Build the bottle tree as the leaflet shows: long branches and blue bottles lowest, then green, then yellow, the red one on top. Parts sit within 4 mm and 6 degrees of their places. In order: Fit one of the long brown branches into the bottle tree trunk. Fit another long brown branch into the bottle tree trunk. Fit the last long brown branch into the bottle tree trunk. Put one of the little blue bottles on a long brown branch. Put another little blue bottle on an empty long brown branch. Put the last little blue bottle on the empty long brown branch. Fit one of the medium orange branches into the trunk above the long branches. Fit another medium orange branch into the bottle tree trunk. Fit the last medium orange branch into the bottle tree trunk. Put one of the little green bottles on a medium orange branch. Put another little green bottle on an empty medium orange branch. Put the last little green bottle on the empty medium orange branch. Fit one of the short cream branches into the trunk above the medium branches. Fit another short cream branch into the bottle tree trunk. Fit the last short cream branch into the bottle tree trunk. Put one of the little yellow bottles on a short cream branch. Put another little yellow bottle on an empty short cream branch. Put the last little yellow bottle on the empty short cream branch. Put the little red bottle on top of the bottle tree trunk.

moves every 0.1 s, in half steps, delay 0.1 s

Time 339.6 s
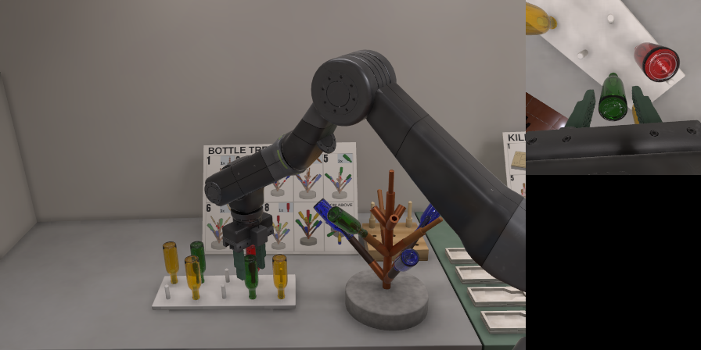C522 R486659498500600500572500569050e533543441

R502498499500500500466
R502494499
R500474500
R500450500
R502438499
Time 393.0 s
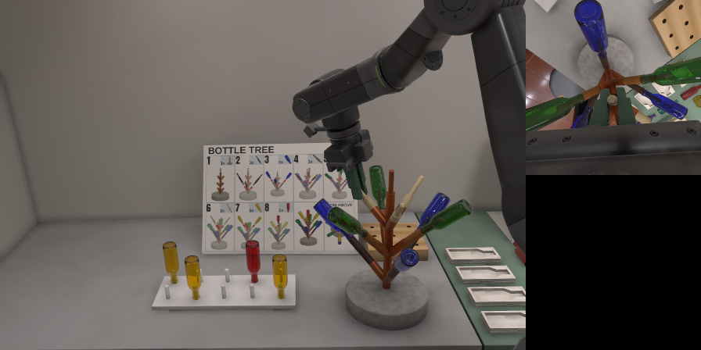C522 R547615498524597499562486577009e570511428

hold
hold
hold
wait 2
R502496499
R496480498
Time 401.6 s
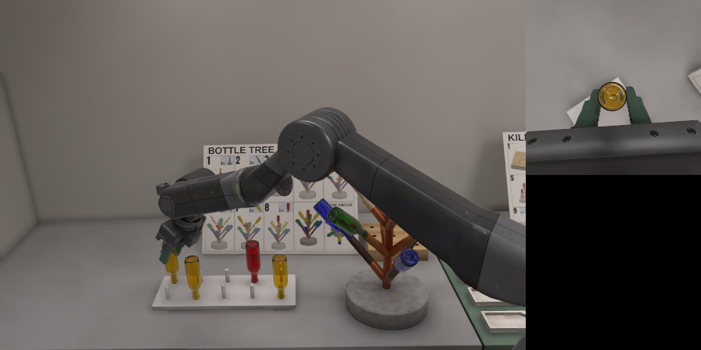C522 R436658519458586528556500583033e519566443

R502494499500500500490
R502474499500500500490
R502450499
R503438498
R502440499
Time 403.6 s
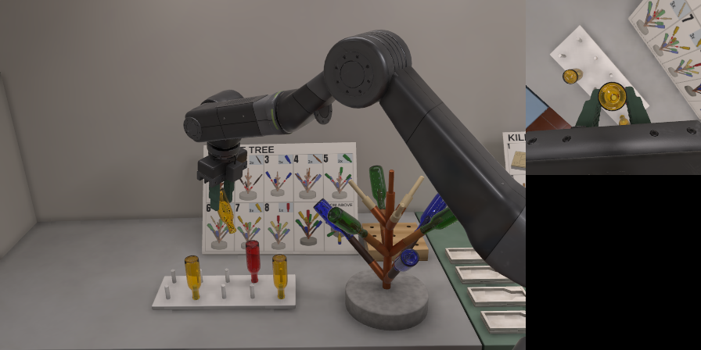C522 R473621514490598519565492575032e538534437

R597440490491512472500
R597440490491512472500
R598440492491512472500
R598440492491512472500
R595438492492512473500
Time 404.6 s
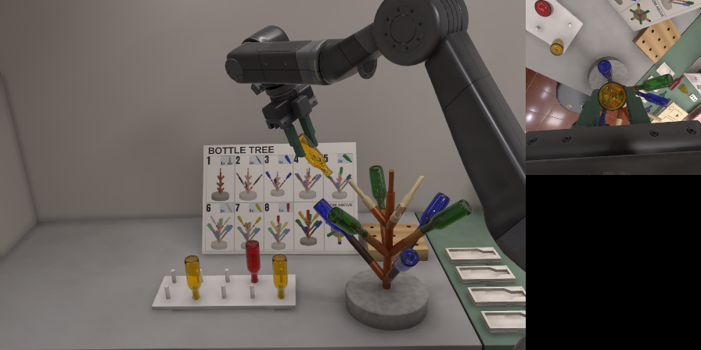C522 R522592510533594504571473565032e555520434

hold
hold
hold
R511504494500500500504
R520512490
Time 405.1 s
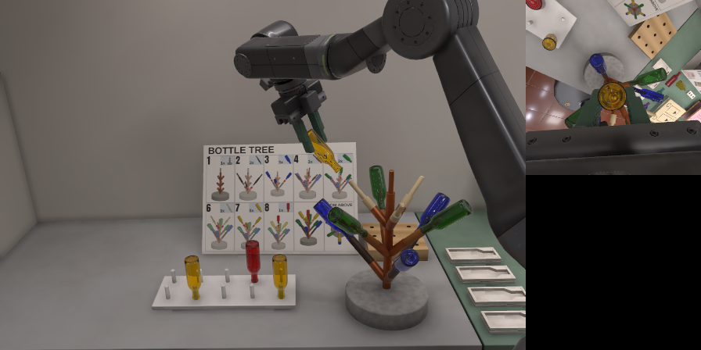C522 R525590510533594504571472565032e557519433

R523518487503502500500
R519518488
R515516490500500500500
R514514492
R514514489
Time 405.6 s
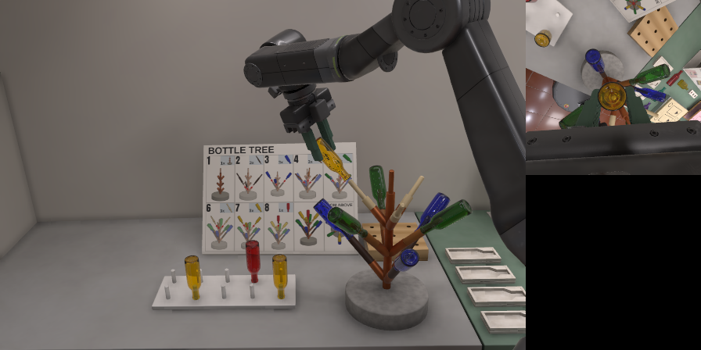C522 R530594508533594504571472564032e560517431

R516514488
R520520487
R523524487
R523524487
R520522487
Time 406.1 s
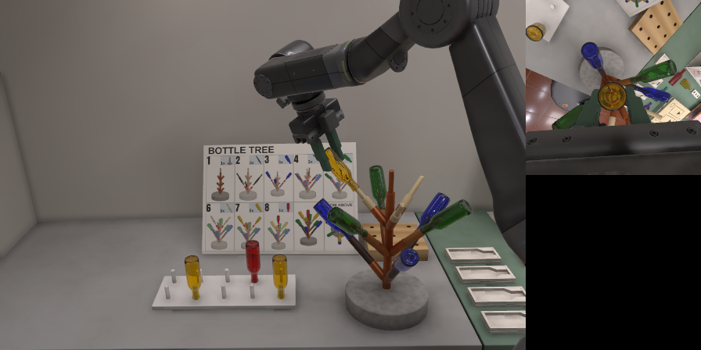C522 R534599506533594504571472564032e562515430

R516518488
R513512490
hold
R505502496
hold
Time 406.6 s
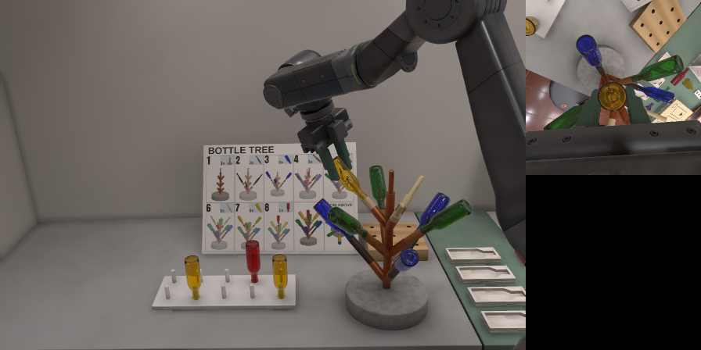C522 R538604503533594505571472564032e564513429

hold
R502498499500500500500
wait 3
R500500497500500500518
hold
hold
R502498499
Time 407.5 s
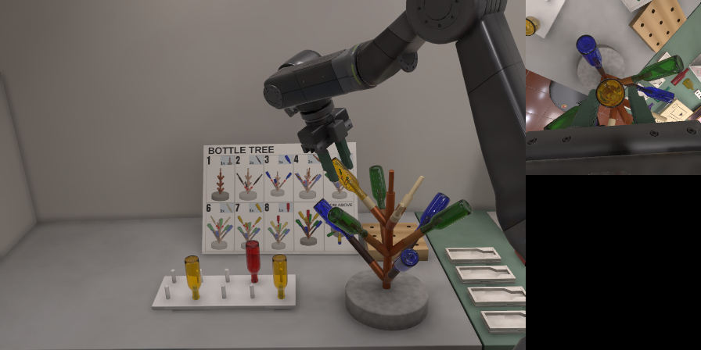C522 R538604503533594505571472564050e564514429

hold
R498482497
R489462496
R481446495
R478440494
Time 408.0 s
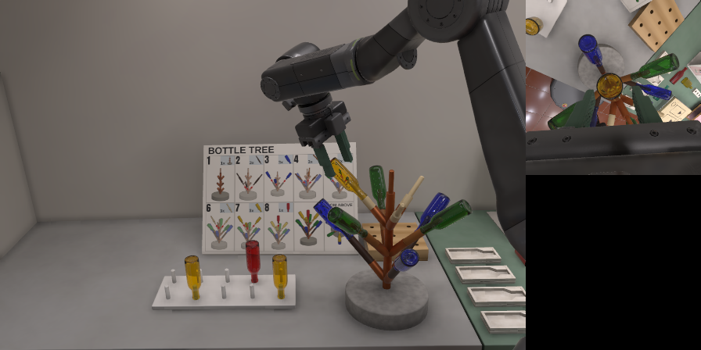C522 R536599503533594504571472564050e564513428

R468456497
R452486500501500502500
R427516501503502508500
R412532501507504515500
R402540498509504521500
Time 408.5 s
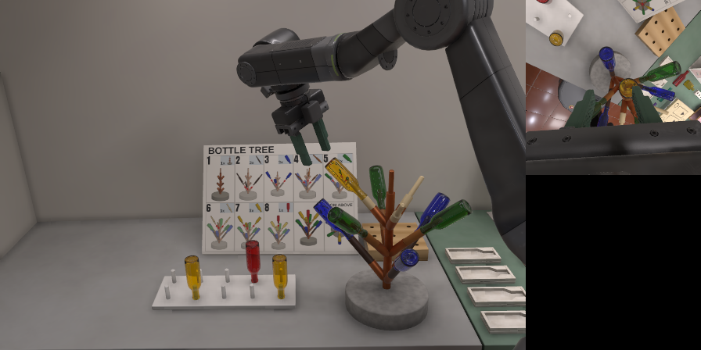C522 R522594503529595506573474563050e560515428

R401546496510504523500
R402552495510504523500
R405556496510504523500
R407558494510504525500
R407560491510504525500
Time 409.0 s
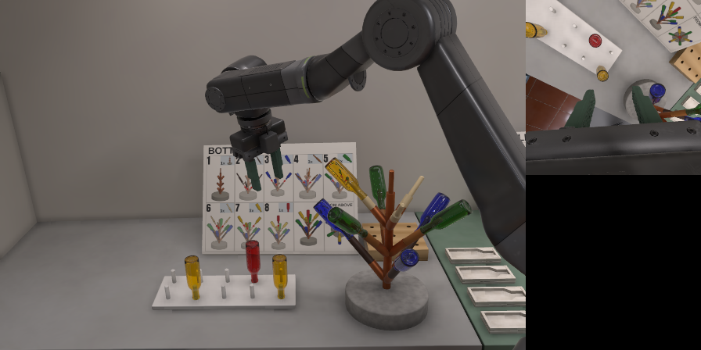C522 R495608502511599513580483558050e549521429

R410564492508504524500
R411566491507504525500
R414568491506504523500
R417568488506504521500
R422570488505504513500
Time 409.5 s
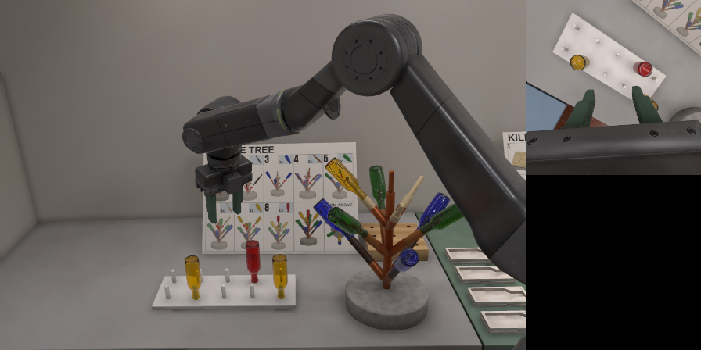C522 R474624500492598519584496555050e539530430

R426572487503502508500
R441566490
R458550492
R479526496
R493510498
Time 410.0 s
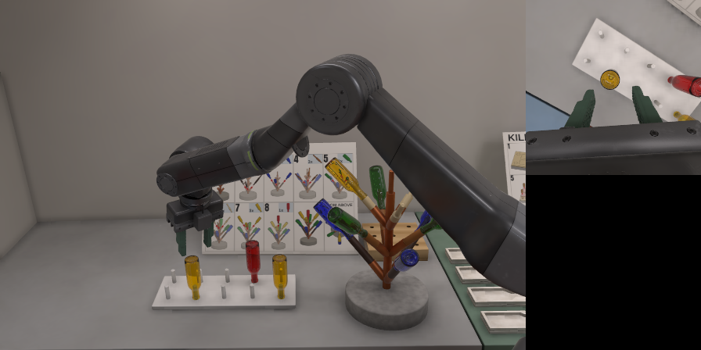C522 R456641498487597521585500553050e526543431

hold
hold
R500518503
R496538508501500502500
R494550512
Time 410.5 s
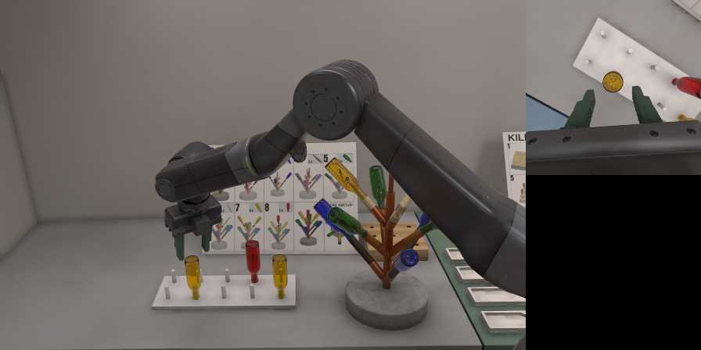C522 R454645498486597522585500553050e525545431

R494550512
R496548511
R496542508
R498524504
hold
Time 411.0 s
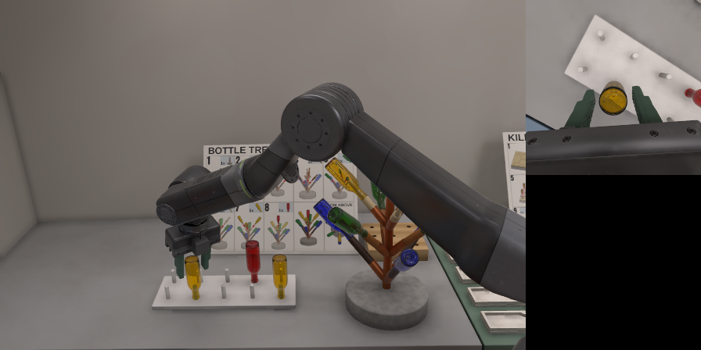C522 R452658501486597522585500553050e521554435

R501496502
R503496500498500501460
R503498500498500501460
R502498499500500500460
R502498499
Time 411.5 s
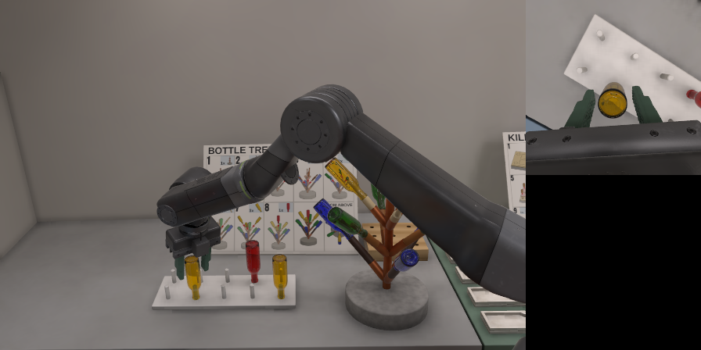C522 R452658501486597521585501553050e520555435

R502498499500500500460
hold
R503494500
R503472500
R502450499
R502438499
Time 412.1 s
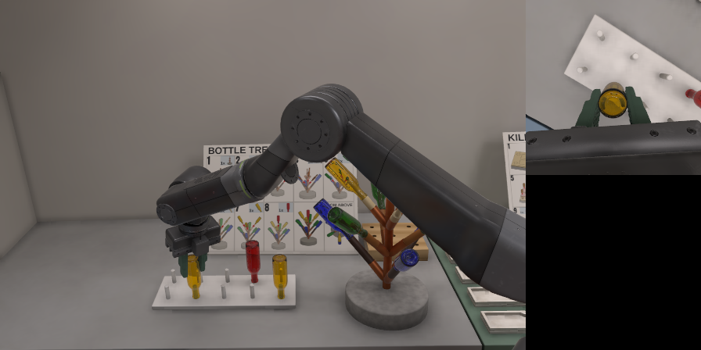C522 R452657501486597521585501553032e521554435

R502442499
R501462502
hold
hold
hold
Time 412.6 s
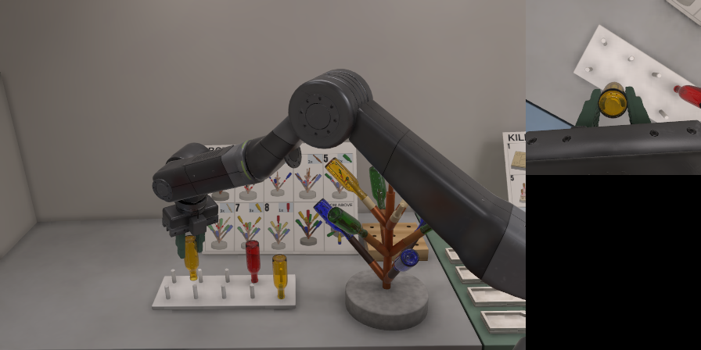C522 R452646501486597521585501553032e523549434

R516478508
R532458518
R556444530500502503500
R572440537498504504500
R582438540495508507500
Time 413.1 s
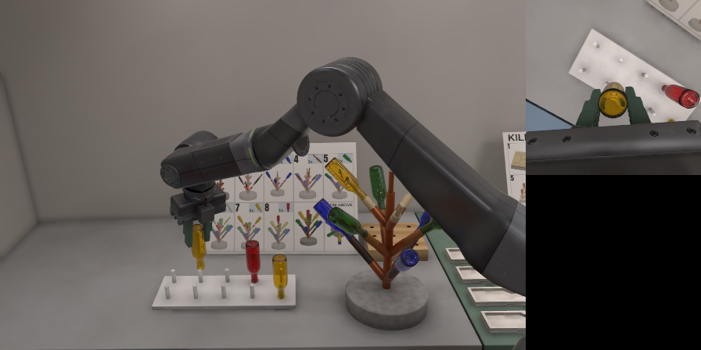C522 R458639505485597522585501553032e528543434

R582440537493512511500
R584444533490516513500
R589444529490518513500
R591446528488518514500
R593448524488516514500
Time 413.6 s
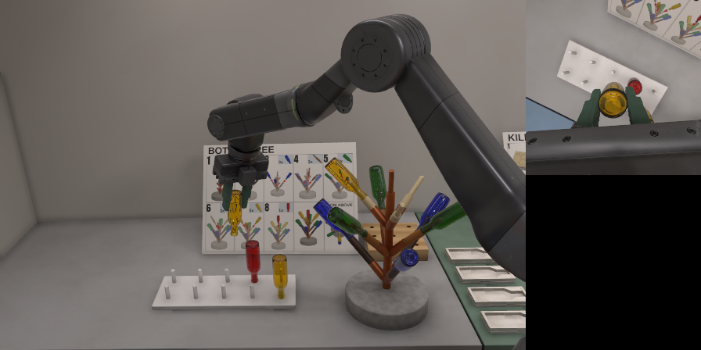C522 R480623515478596517590513542032e545529438

R594452520487516513500
R595452517487516513500
R595454514487518513500
R597456513487518513500
R599458509486516511500
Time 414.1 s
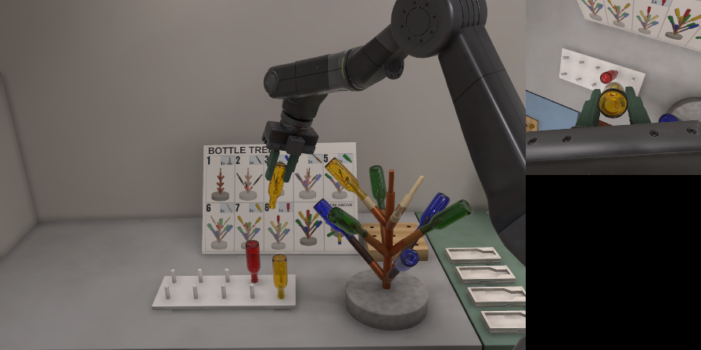C522 R506611521468594510592529525032e564519438

R601460505486516511500
R600462501486516511500
R600464498486516511500
R602466494484516512500
R603468493483516511500
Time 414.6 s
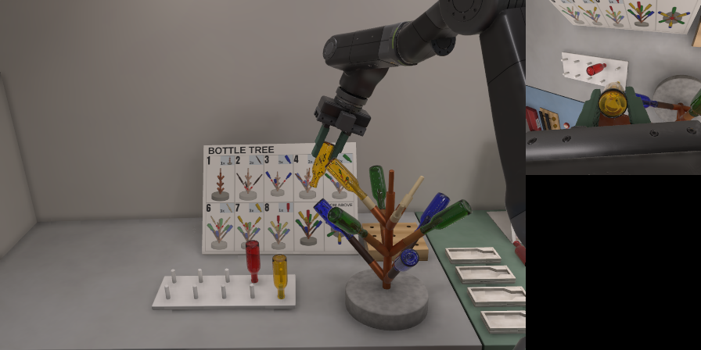C522 R532600523458591504591541506032e580512436

R604470490483516511500
R603474486485514510500
R604474480485514510500
R603476476482514509500
R601480474482514509500
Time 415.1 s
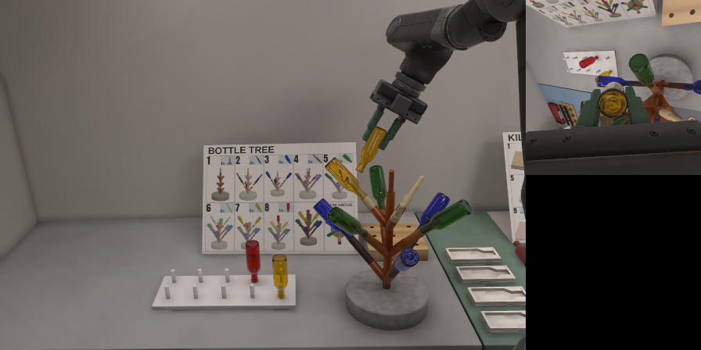C522 R557594521450587498586549489032e593509434

R602482471483514508500
R601486467485512507500
R597490465488508504500
R577496468494504502500
R555500472
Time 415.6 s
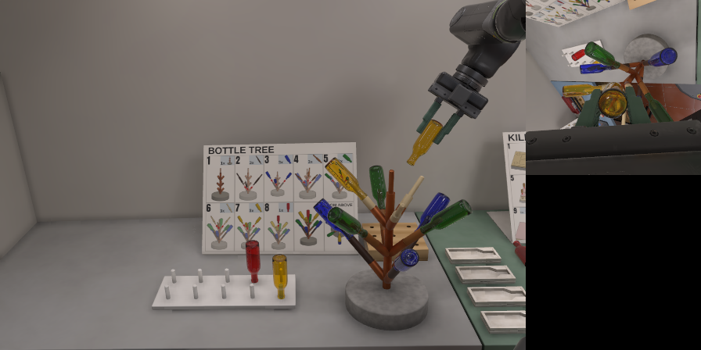C522 R585589513443582492580553470032e605507432

R528500483
hold
R499500498
hold
R499500498498500501500
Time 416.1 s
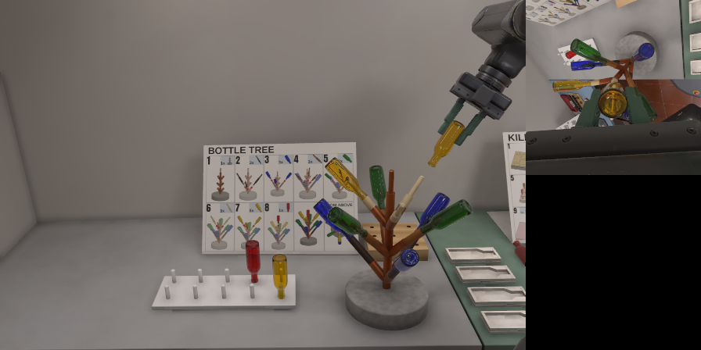C522 R595589509442581491579553469032e607506430

hold
R493502495500500500504
R485510491
R480516488500500500500
R480520488
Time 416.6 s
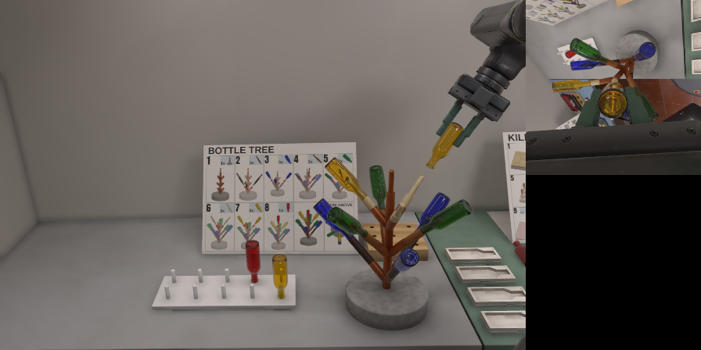C522 R594590509442581491579553469032e607506430

R483518488
R485516491
R487514490
R487514490
R484516490
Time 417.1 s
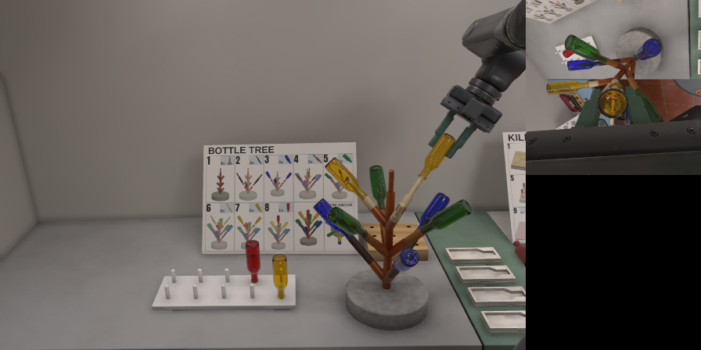C522 R589596506442581490579553468033e605506430

R479522486
R476526486
R476524486
R480520488
R487514490
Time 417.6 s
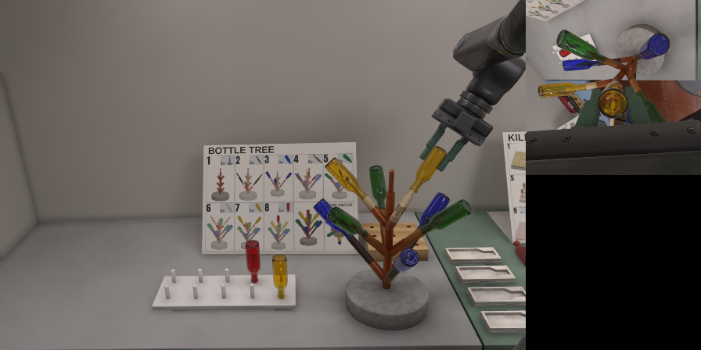C522 R585601504442581490579553468033e604506430

R492508493
hold
hold
R499498498
hold
hold
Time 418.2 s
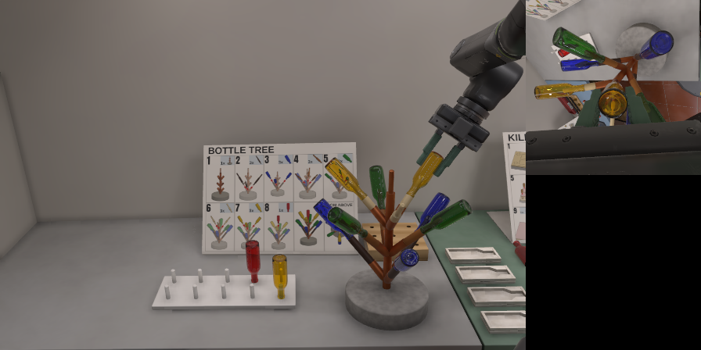C522 R583603503442581491579553468032e603506430

hold
R498500497500500500518
hold
hold
hold
R502498499
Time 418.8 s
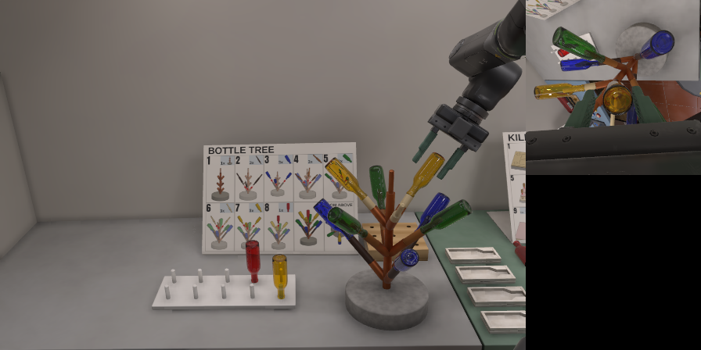C522 R582604503442581490579553468050e603506430

R512484499
R523464500
R532448503
R534442501
R508444494502500499500
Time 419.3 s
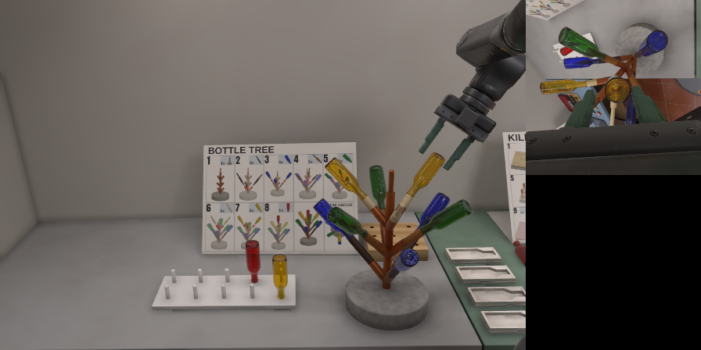C522 R587597503442581490579553468050e604505428

R470450485502500496500
R432462477505502491500
R406472474508502484500
R397484472511502479500
R395496473511502479500
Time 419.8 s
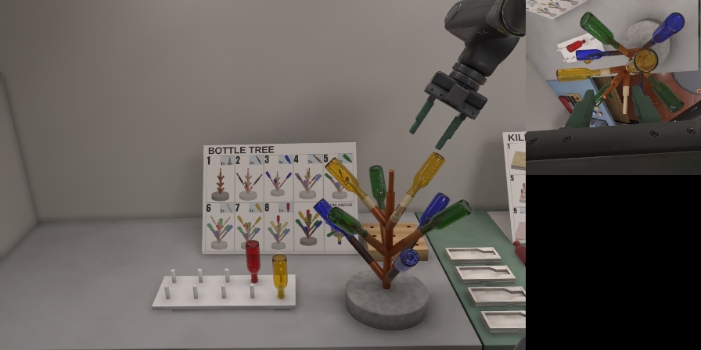C522 R576586500448585494582548469050e600501416

R395508476512502480500
R393516477512502480500
R394526479513502477500
R397534482513502477500
R401544484511502479500
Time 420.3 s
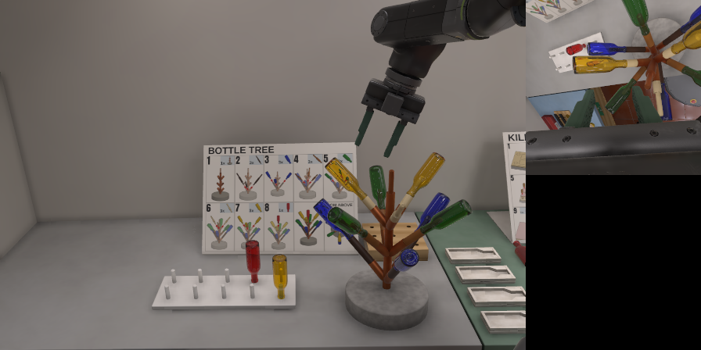C522 R548589493466594505590534472050e593500407

R406550487511502479500
R410560489511502479500
R415568493511502479500
R422574495511502479500
R428580498511502479500
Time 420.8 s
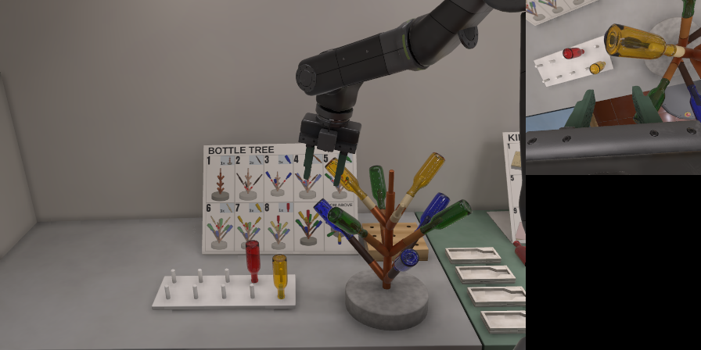C522 R523603490487598515595517473050e577504413

R434586501510502480500
R441592503511502481500
R449596507509502485500
R456598509504500492500
R470588511502500496500
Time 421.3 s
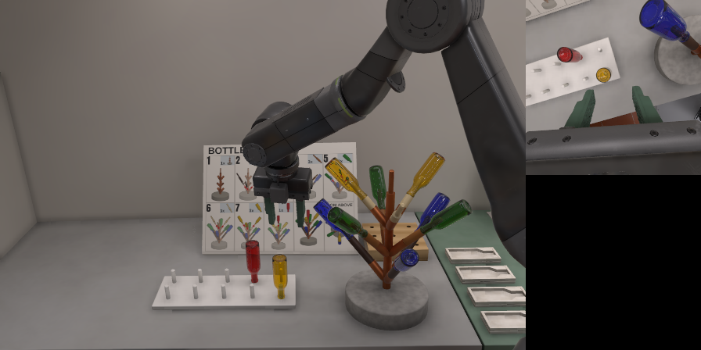C522 R505628491506597524596501472050e553516423

R485568510
R494540505
R500514503
hold
hold
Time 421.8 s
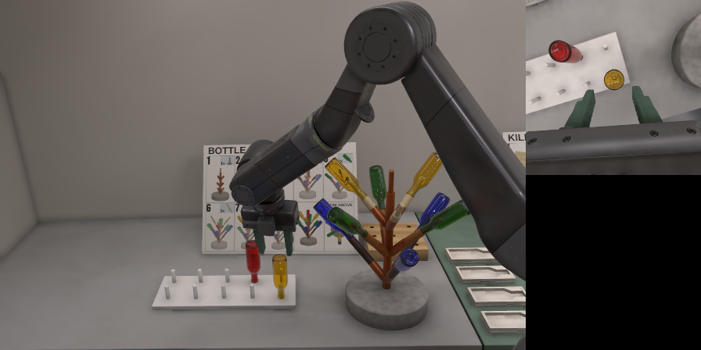C522 R500643493508597525596499472050e543525428

R504516505501500502500
R509536511501498502500
R508550514
R507552512
R506548511
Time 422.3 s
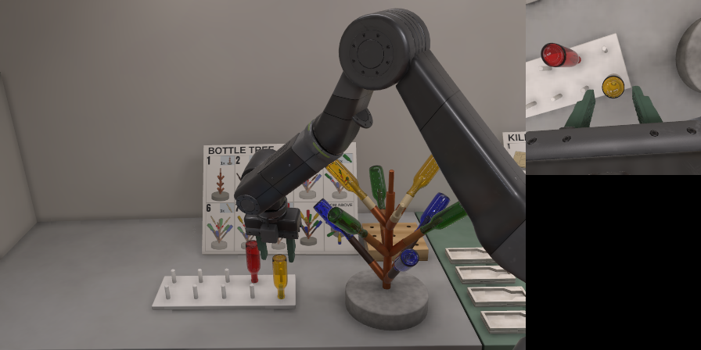C522 R502650495507597525596500473050e541529431

R506540511
R503522508
R501506502
hold
R502500496501500502460
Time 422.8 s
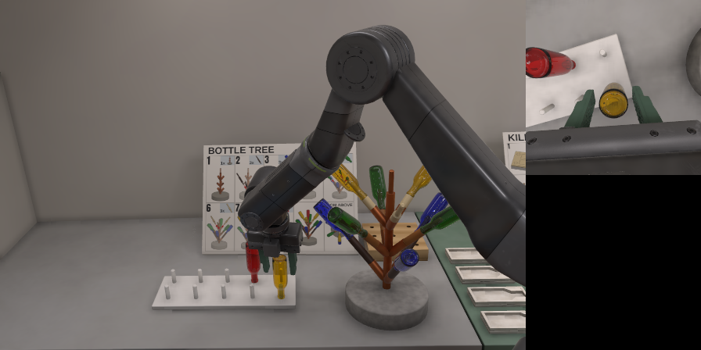C522 R502658498507597525596500473050e538534435

R502498499501500502460
R502498499500500500460
hold
R502500499500500500460
R502498499500500500490
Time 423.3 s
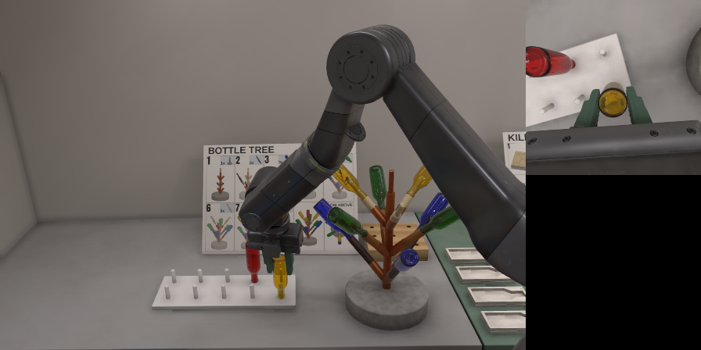C522 R502658498507597525596501473032e538534435

R502494499498500501490
R500474500498500501490
R500450500
R502438499
R502442499
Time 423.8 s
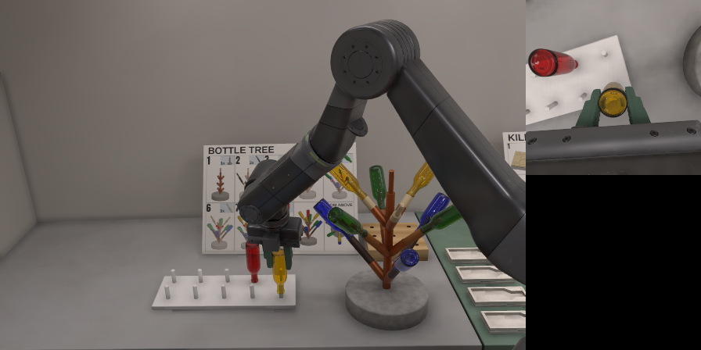C522 R502653498506597525596501473032e540531434

R502464499
hold
hold
hold
hold
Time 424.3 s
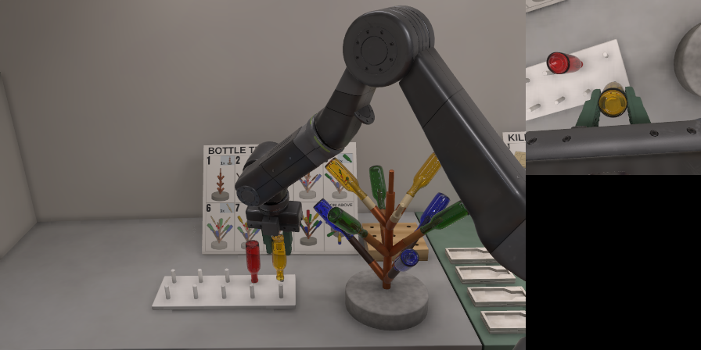C522 R502646497506597525596501473032e543527431

hold
R502484480503500500500
R506468459506502501500
R511454436513502500500
R518448422519504498500
R526444416523506500500
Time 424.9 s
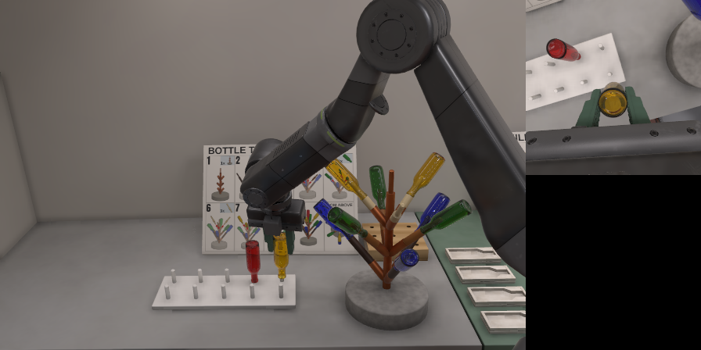C522 R504639488507595531596503472032e546521424

R533442419526506500500
R541442422526504500500
R546440426526504500500
R554438432526506500500
R559436439526506500500
